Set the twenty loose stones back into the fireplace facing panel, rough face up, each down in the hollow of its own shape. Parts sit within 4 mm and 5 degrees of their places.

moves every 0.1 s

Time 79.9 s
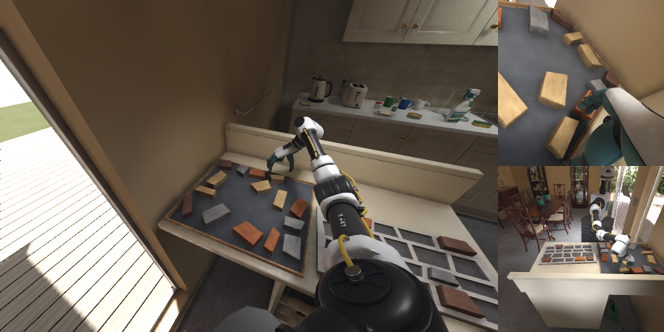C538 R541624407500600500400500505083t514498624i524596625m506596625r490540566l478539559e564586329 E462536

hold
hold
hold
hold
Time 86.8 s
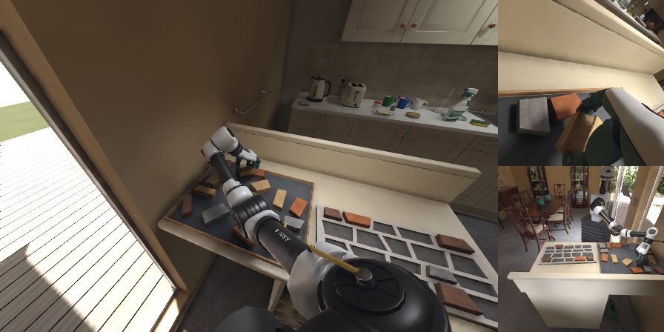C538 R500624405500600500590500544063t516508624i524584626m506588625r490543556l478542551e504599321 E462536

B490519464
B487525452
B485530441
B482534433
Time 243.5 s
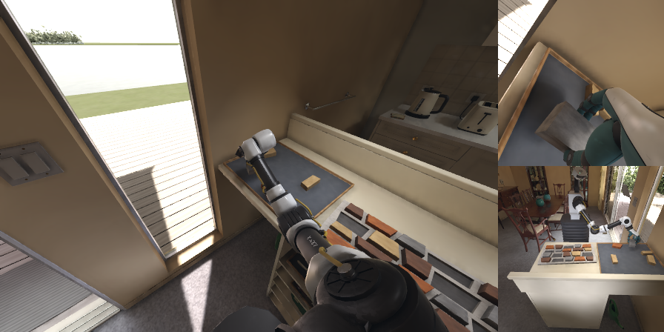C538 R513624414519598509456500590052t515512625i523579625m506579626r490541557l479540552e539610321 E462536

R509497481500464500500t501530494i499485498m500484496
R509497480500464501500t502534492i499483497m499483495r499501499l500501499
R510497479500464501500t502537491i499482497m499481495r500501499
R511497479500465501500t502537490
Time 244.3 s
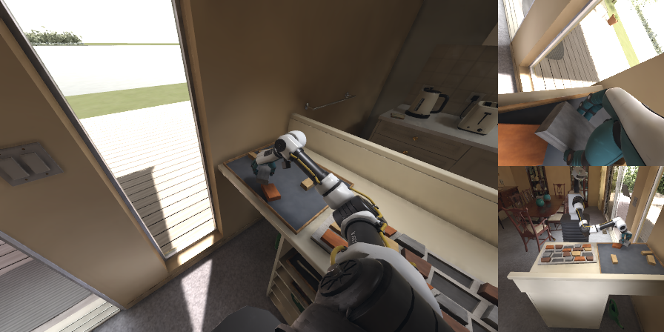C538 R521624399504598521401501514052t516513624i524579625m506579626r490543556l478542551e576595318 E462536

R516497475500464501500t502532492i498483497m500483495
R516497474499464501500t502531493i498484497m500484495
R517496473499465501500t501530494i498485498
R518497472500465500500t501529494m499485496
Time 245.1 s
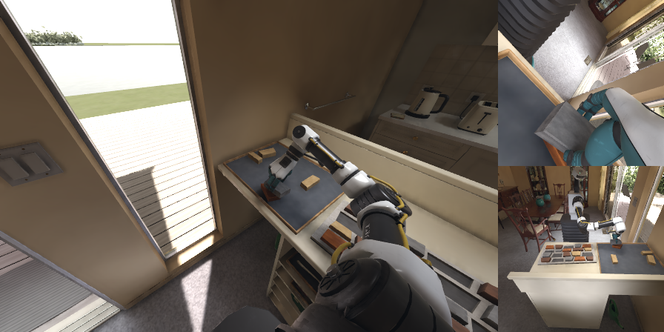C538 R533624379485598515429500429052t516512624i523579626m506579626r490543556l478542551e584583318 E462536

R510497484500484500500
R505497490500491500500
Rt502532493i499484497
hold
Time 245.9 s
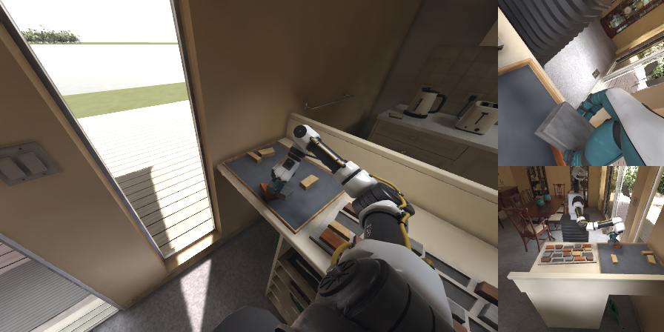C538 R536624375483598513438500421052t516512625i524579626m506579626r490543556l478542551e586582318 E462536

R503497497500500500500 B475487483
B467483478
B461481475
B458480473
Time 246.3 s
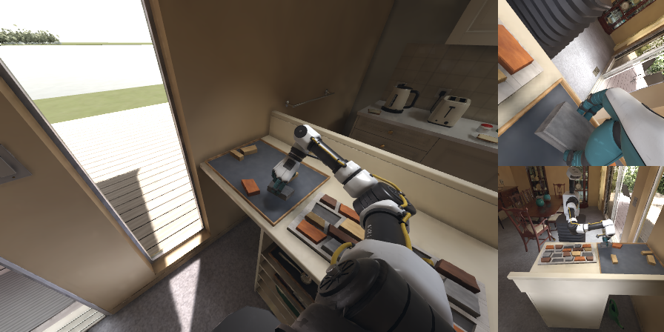C538 R536624375483598513438500422052t516512625i524579626m506579626r490543556l478542551e582582319 E462536

R498496497 B456479472
B457479472
B460481473
B465483477
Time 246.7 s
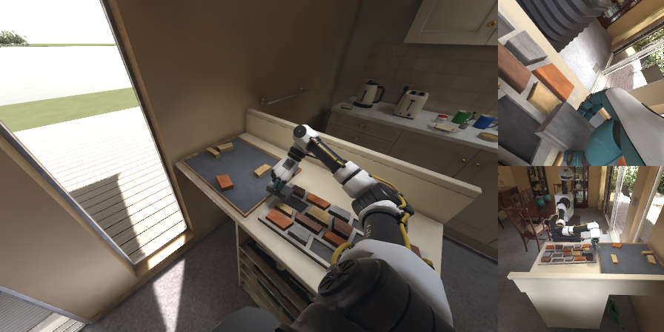C538 R535624376483598513438500421052t516512625i524579626m506579626r490543556l478542551e581582320 E462536

B472486481
B480490487
B489495492
hold
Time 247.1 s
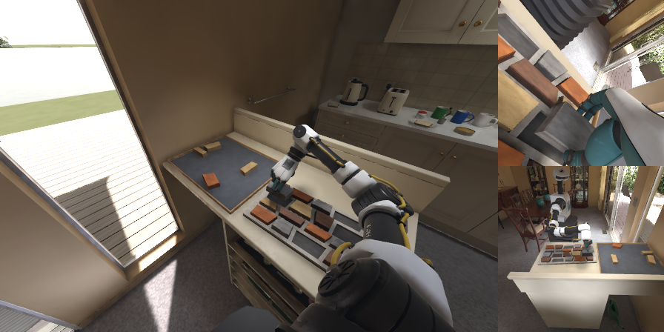C538 R534624376483598513438500421052t516512625i524579626m506579626r490543556l478542551e583583319 E462536

hold
hold
hold
hold
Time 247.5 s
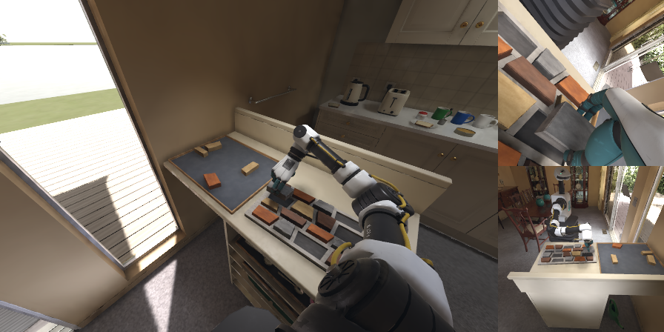C538 R535624376483598513438500422052t516512625i524579626m506579626r490543556l478542551e585582318 E462536

hold
Rt501533492
hold
hold
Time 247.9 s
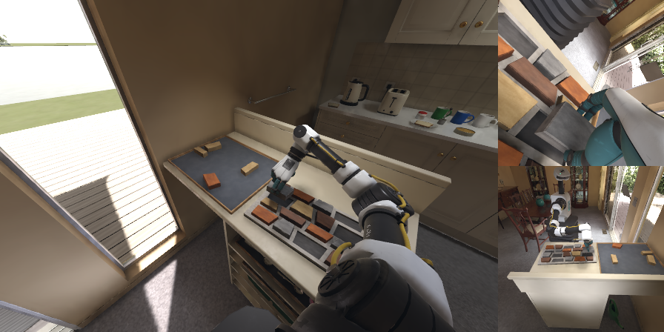C538 R535624376483598513438500421052t515512625i524579626m506579626r490543556l478542551e585582318 E462536

R503501498500500498500
R506506497500499497500
R507512497
R504515498500499499500
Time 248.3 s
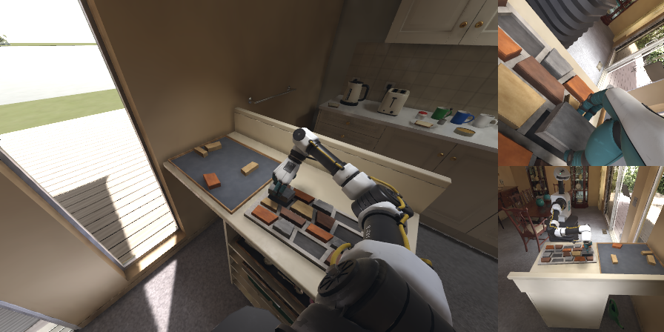C538 R537628375486598512439501421052t515513625i524579626m506579626r490543556l478542551e585583318 E462536

R501514498
R500511498
R499508498
R500507499
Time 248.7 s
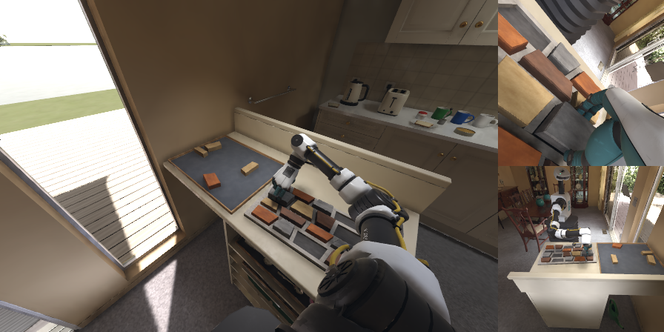C538 R537633375486598512439501421052t515513625i524579626m506579626r490543556l478542551e584587317 E462536

R500506499
R500504498
R499502498
hold
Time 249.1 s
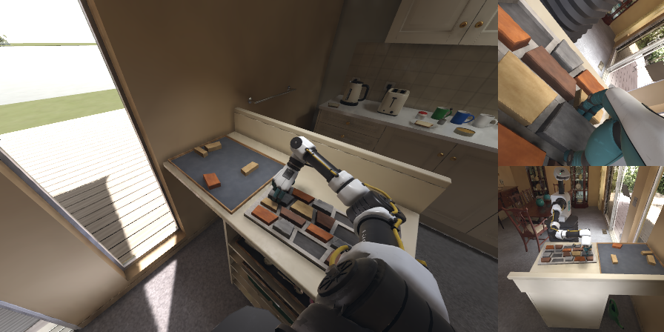C538 R538636375486598512439501421052t515512625i523579625m506579625r490543556l478542551e583588317 E462536

hold
Rt501525495i499488498m500488497
Rt500509499i500496499m500496499
R500499498t500499500i500501500m500501500
Rt500497500i500504500m500504500
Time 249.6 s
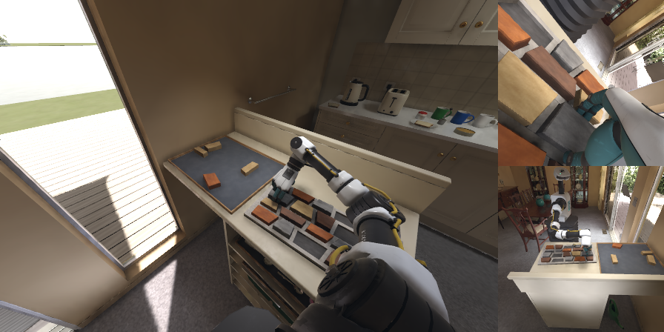C538 R538636375485598512439501421055t515510624i524580625m506579625r490543556l478542551e583589317 E462536

Rt500496500i500505500m500506500
R499499499t500496500i500507500m500508500r500498503l500499504
Rt500498500i500503500m501508500r500497504l500499503
Rt500499500m501509500r500499505l501498506
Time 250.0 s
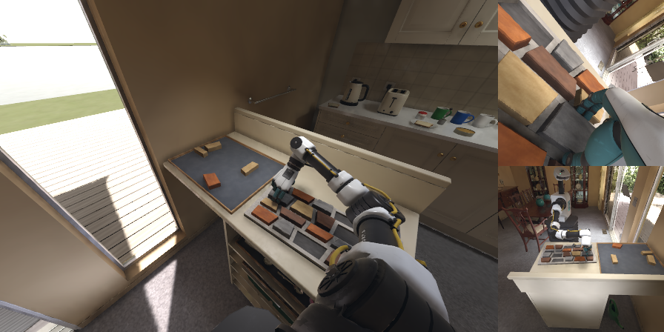C538 R538636376486598512439501421060t516508625i524585625m506581625r490541559l478541554e583589317 E462536

Rt499499500m501509500r500499503l500500503
R499495498m501509501l500500503
R499490497m501510501r500500502l500500502
R499482497t499499500m501509501r500500502
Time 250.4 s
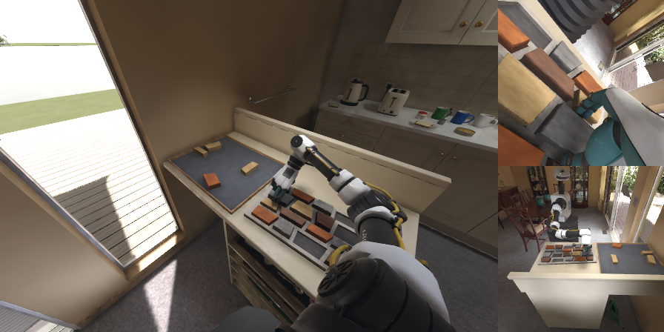C538 R538634375486598512439501421064t515508625i524585625m507588626r490541562l478540557e583588317 E462536

R498477499500500500500t500504500i500496500m500499500r500500504l501499503
R496476503500503500500t501511499i500495500m499493499r500500502l501499501
R491480508499508500500t502526496i499488499m499484497r500500499l501500499
R483485516499516499500t500501500i500499500m500495500r500500501l500500501
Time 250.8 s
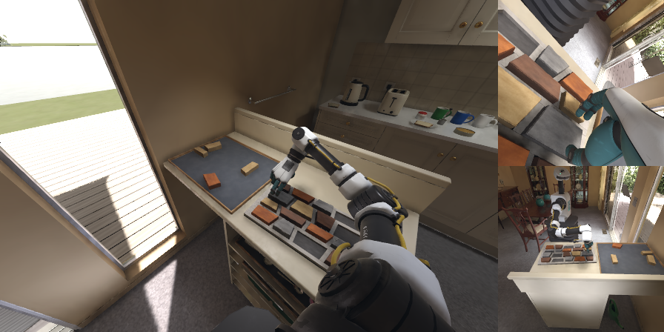C538 R535626378487598512434501425039t516524623i523577625m506579624r490540564l479539558e583585319 E462536

R475490524499524499500m500499501l500500501
R469494530498531498500
R466496533497535498500
R466498533497537499500
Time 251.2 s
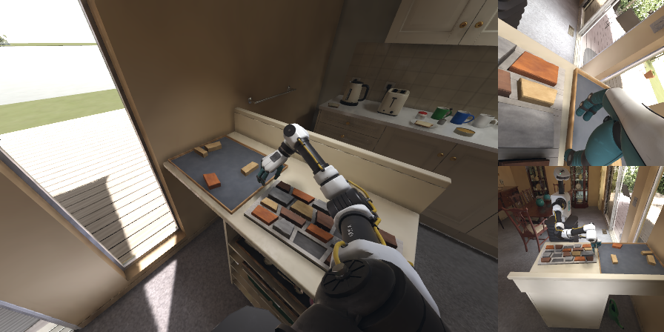C538 R524624390495599512409500459053t515513624i523581625m506581625r490540566l479539560e572592323 E462536

R468498532498537499500
R470498530498537499500
R471498528497538500500
R473499526497538500500
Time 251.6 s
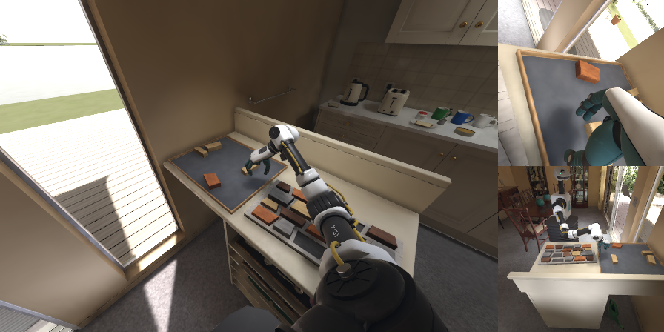C538 R512624402501600508400500509053t515513624i523581625m506581626r490540566l479539560e559598325 E462536

R475499524498537500500
R476498522498537501500
R479498519498537501500
R480498518498538502500
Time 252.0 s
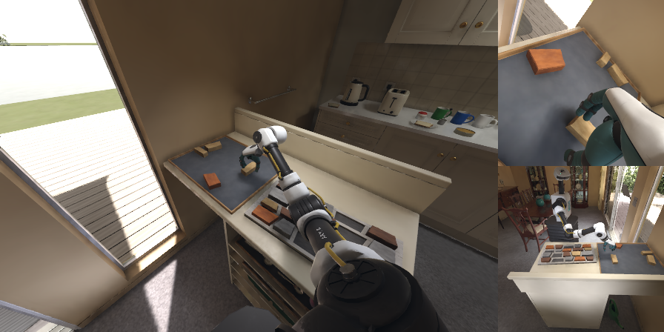C538 R503624410502600503417501556053t515513624i523581625m506581626r490540566l479539560e547602326 E462536

R482499516498538502500
R484499513499538502500
R485499511499537502500
R487498509499537503500
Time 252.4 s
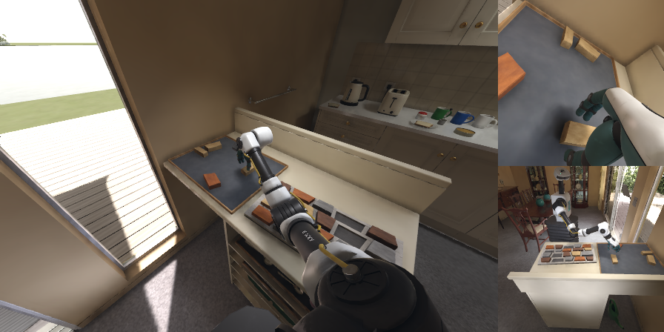C538 R497624416499600499455500589053t515513624i523581625m506581626r490540566l479539560e533605325 E462536

R489498507499537503500
R491499505500538503500
R492499502500537502500
R493499500500537503500
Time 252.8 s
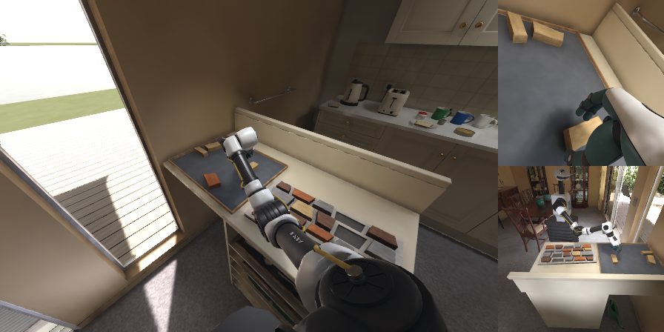C538 R493624418494600500505500600053t515513624i523581625m506581626r490540566l479539560e521606323 E462536

R495498498501537503500
R497499496501538503500
R498499494502537503500
R499498492502537503500
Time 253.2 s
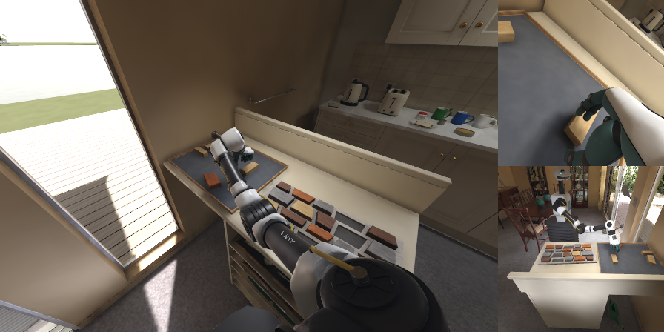C538 R492624417490599506554500584053t515513624i523581625m506581626r490540566l479539560e511603322 E462536

R500498490502537502500
R502498488502537502500
R503499485503537502500
R505498483504537502500
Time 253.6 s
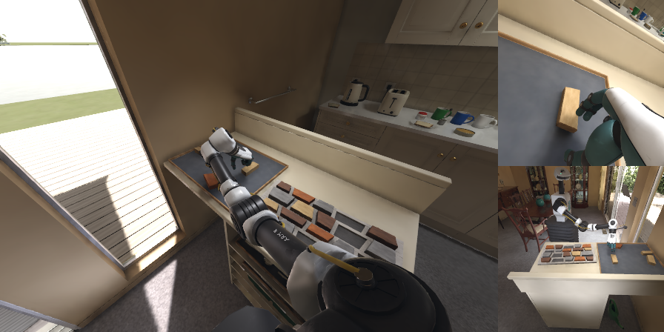C538 R493624413492599514588500548053t515513624i523581625m506581626r490540566l479539560e503599322 E462536

R506498482503537501500
R506497482503534501500
R506498483502529500500
R505499486502521500500
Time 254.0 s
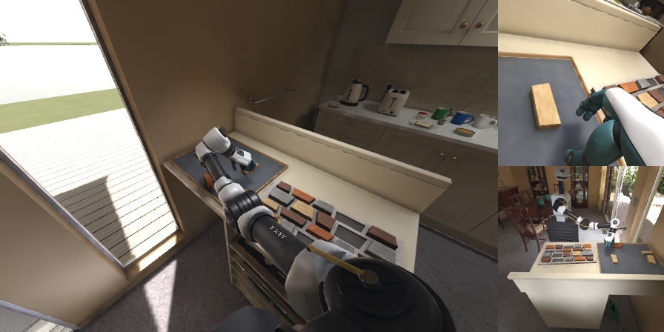C538 R496624407499598520600500505053t515513624i523581625m506581626r490540566l479539560e499595322 E462536

R504498491501513500500
R502498495501506500500
hold
hold
hold
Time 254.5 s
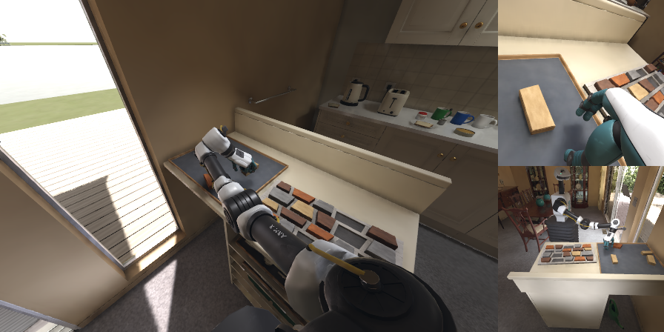C538 R496624406501598521600500497053t515513624i523581625m506581626r490540566l479539560e499594322 E462536

hold
B503502497
B507507492
B513512485
B519517479
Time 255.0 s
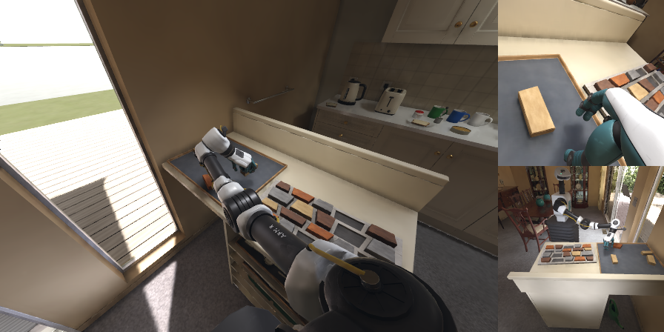C538 R495624406500598521600500497053t515513624i523581625m506581626r490540566l479539560e497593323 E462536

B525522474
B531527469
B535530464
B539533459
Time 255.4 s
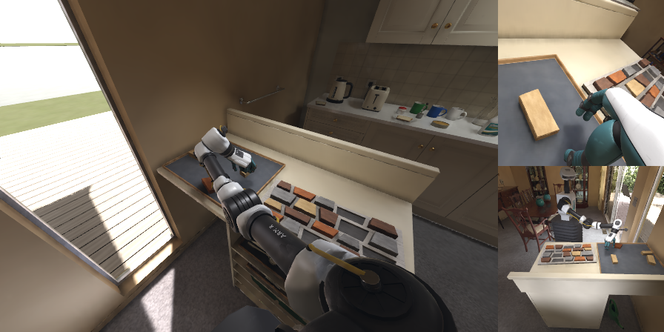C538 R496624406500598521600500497053t515513624i523581625m506581626r490540566l479539560e498593323 E462536

B542536455
B546539451
B549540449
B552542447
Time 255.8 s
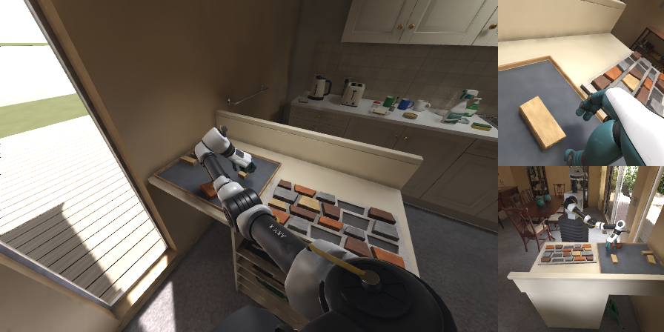C538 R496624406500598521600500497053t515513624i523581625m506581626r490540566l479539560e498593323 E462536

B553543445
B553544444
B553544444
B553544445
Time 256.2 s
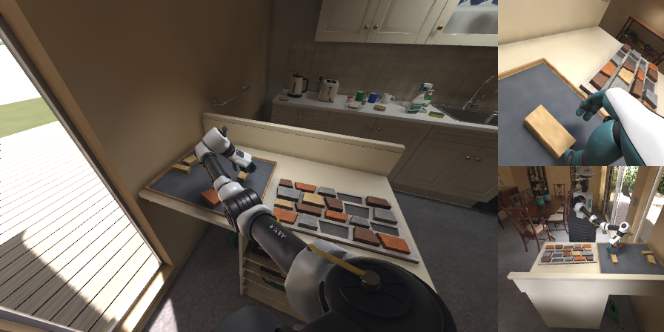C538 R496624406500598521600500497053t515513624i523581625m506581626r490540566l479539560e499593323 E462536

B551543447
B549541449
B546539451
B543536454
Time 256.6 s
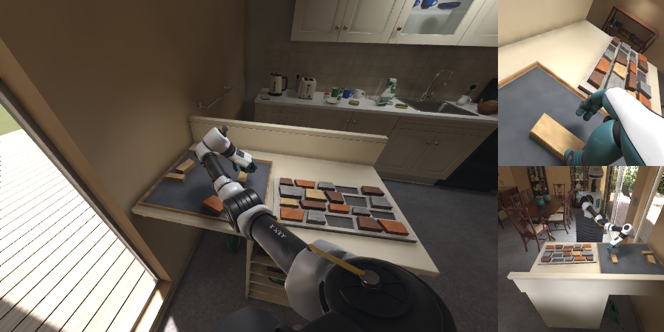C538 R497624406500598521600500497053t515513624i523581625m506581626r490540566l479539560e499594323 E462536

B539533459
B535530463
B530526468
B525522473
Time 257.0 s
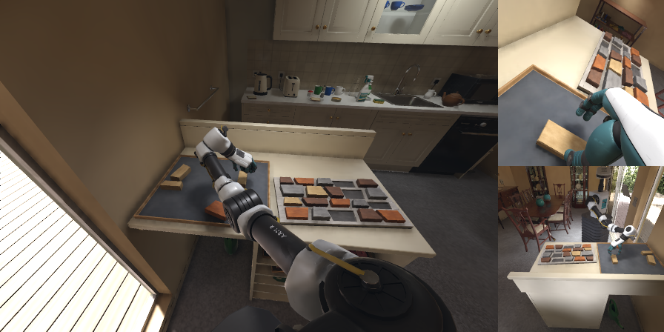C538 R497624406501598521600500497053t515513624i523581625m506581626r490540566l479539560e500594322 E462536

B520517479
B514512485
B508507492
hold
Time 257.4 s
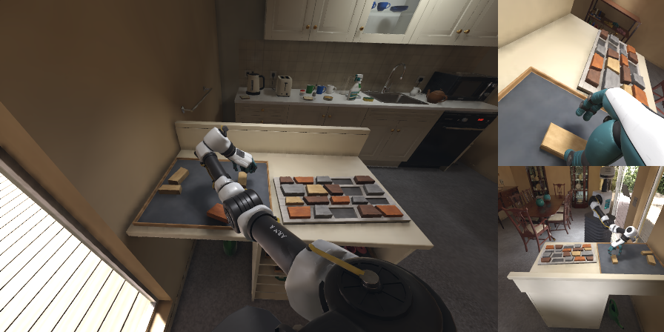C538 R497624406501598521600500497053t515513624i523581625m506581626r490540566l479539560e500594322 E462536

hold
hold
hold
hold
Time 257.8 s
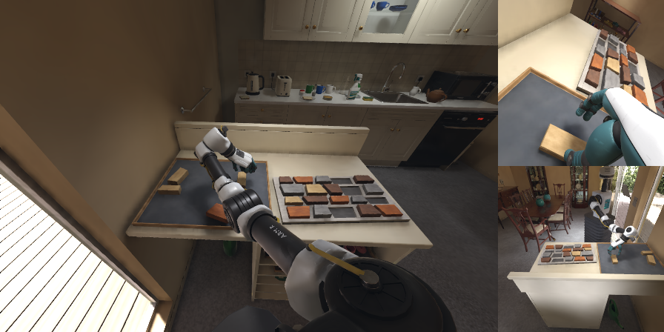C538 R496624406500598521600500497053t515513624i523581625m506581626r490540566l479539560e498594323 E462536

hold
hold
hold
hold
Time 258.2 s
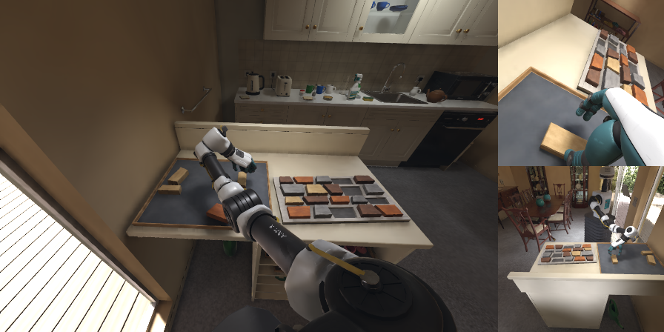C538 R496624406500598521600500497053t515513624i523581625m506581626r490540566l479539560e499594322 E462536

R498504497
R495511495
R494517494
R495517495
